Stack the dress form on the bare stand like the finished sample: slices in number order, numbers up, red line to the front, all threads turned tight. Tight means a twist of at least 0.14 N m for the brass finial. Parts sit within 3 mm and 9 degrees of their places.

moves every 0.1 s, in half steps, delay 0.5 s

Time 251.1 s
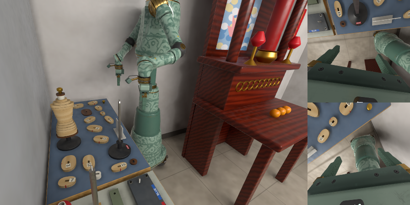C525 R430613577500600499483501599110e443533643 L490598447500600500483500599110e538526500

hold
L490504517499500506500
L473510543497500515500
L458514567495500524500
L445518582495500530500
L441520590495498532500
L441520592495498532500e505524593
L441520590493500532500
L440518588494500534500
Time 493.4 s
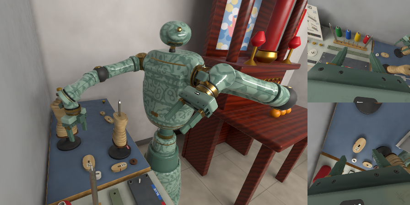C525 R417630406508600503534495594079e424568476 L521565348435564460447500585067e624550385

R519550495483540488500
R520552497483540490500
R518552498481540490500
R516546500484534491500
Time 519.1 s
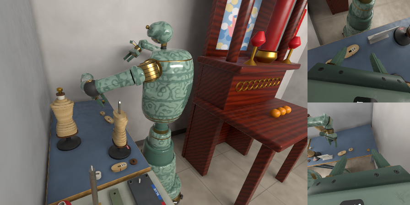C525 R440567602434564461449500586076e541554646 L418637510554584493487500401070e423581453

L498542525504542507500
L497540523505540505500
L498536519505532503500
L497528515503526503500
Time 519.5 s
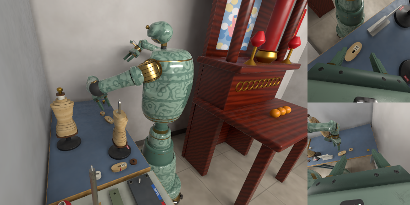C525 R440567602434564461449500586076e541554646 L418646515546586478457500410070e426586465

L500514508
L501504504503504503500
hold
L500500500500500500500
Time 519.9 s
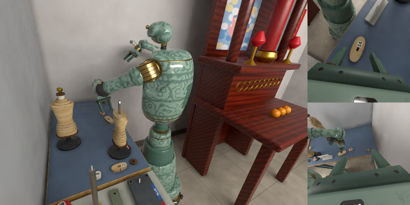C525 R440567602434564461449500586076e541554646 L418655520535588468432500426070e431591476

hold
hold
hold
hold
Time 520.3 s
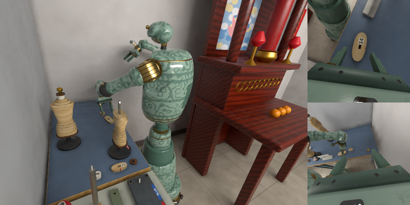C525 R440567602434564461449500586076e541554646 L417658522530589466426500433070e432592477

hold
hold
L500498500
hold
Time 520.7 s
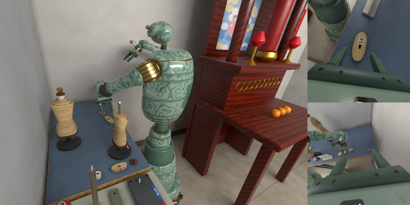C525 R440567602434564461449500586076e541554646 L417658522531589466426500433070e432592478

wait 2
L507518488500502500500
L515538478
L518550473500502500500
L519548475
L516538480
L511526487
L504512493
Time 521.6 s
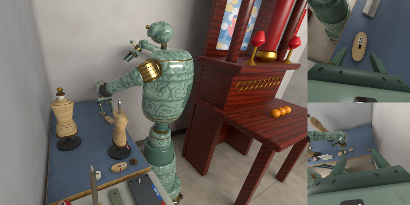C525 R440567602434564461449500586076e541554646 L418661520530589466425500434070e433595476

hold
hold
L502500500500502502477
hold
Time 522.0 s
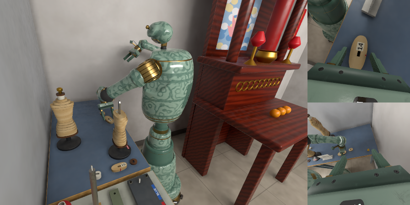C525 R440567602434564461449500586076e541554646 L422670515530589465425500434070e435599473

L500500500500500500500
hold
L500498500
L500496500500500500496
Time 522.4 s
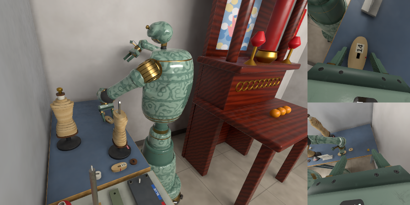C525 R440567602434564461449500586076e541554646 L422671515530589466425500434070e436600472

L500492500
L502468500500498500500
L502444500500492500500
L501432504500480500500
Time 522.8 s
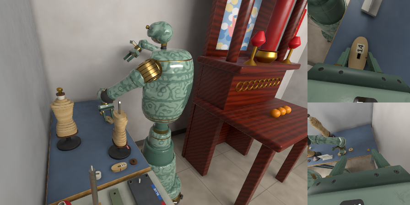C525 R440567602434564461449500586076e541554646 L422671515530589465424500435050e436600472

L501430512500468498500
L500434516500464498500
L500438518500462498500
L501442520500462498500
